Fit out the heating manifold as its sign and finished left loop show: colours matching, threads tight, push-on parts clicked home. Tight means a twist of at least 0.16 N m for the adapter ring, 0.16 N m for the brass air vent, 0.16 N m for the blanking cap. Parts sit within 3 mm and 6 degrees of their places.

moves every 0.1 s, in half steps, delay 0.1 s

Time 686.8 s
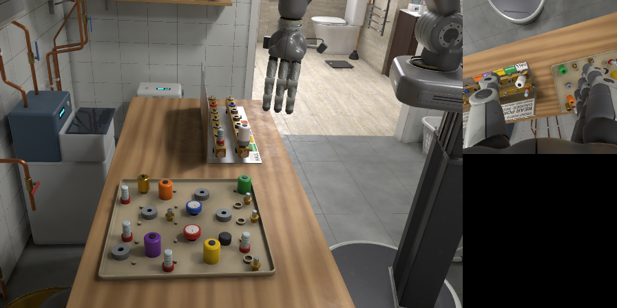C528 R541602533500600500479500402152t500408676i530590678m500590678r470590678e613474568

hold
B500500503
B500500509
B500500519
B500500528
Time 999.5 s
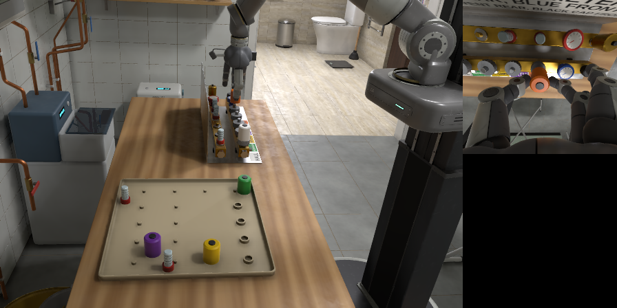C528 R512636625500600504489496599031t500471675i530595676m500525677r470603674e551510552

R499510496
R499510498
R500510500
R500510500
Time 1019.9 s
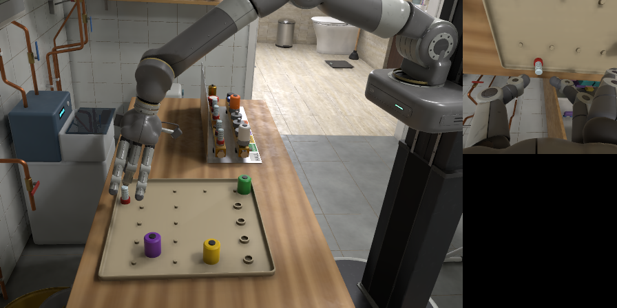C528 R441647487473596490516495401039t500468676i530622659m500530678r470625657e543528514

R494510502
hold
hold
R501514502t500502500i500503498m500498500
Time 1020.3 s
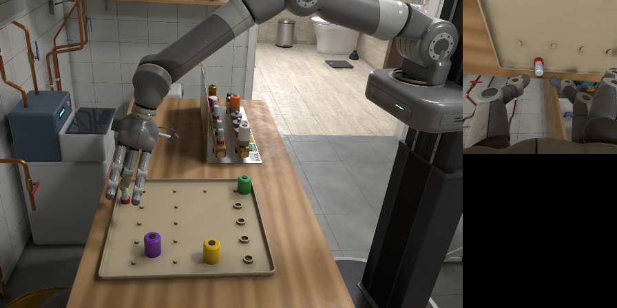C528 R440649487472595490516494402039t500468676i530622659m500530678r470625657e542532514

R500528500t500505500m500495500
R500534500
R500530500t500505500m500495500
R501522502t500505500m500495500
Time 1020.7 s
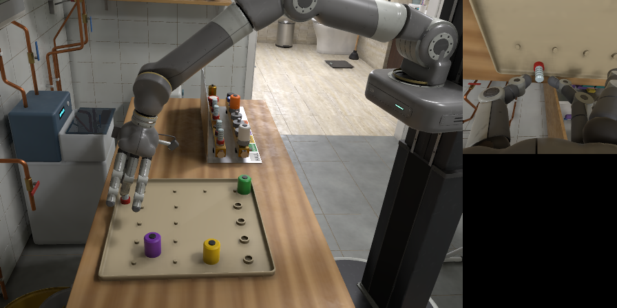C528 R440655487472595490516494402031t500472676i530624657m500526678r470625657e541535514

R501514502t500505500m500495500
R500506500t500505500m500495500
Rt500505500m500495500
Rt500505500m500495500
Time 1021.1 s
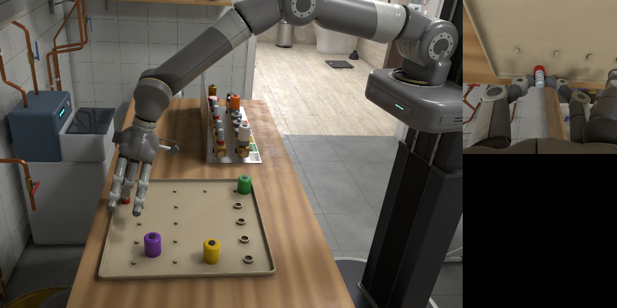C528 R440657487472595490516494402019t500477676i530625657m500520678r470625657e540538514

Rt500505500m500495500
Rt500504499i500499501m500493498
Rt500513495i500494505m500479491r500496503
Rt500521490i500493506m500467482r500493506
Rt500524488i500492506m500464479r500493506
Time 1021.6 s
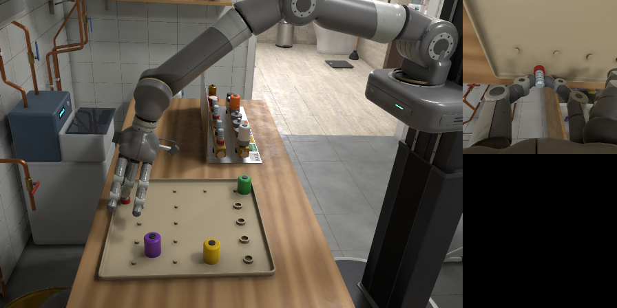C528 R440657487472595490516494402013t500480676i530623658m500517678r470623658e540538514

R500494500t500525488i500492506m500463480r500492506
R500486500i500492506r500492506
R508472506i500492505r500492506
R523456514i500492505r500492505
